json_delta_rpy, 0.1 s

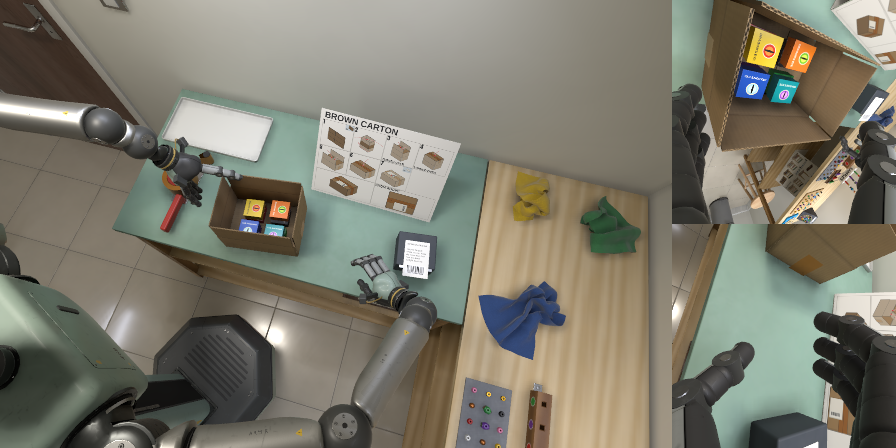R 636 -289 146, 7 78 -62, 55 49 68, 50, tips 0 -35 145, 23 33 147, 0 33 147, -23 33 147. L 536 158 261, 28 -43 -86, 69 -54 49, 126, tips 0 76 145, 23 -74 146, 0 -74 146, -23 -74 146. Base. Camera 400 -397 1224, 26 23 -94, 65 -76 0

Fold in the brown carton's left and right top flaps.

{"right": {"position": {"x": -0.8, "y": 27.9, "z": 8.8}, "rotation": {"roll": 0.1, "pitch": -4.0, "yaw": 7.3}}, "left": {"position": {"x": -0.8, "y": 8.6, "z": -3.7}, "rotation": {"roll": -3.2, "pitch": -4.6, "yaw": -0.3}}}
